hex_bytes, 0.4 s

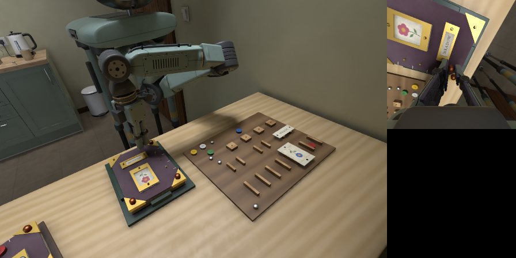R -211 382 491, 0 100 1, -79 0 62, 13. Base. Camera 1324, -6 58 81, 100 10 0

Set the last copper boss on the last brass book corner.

B939F8827800800800FFF800800800
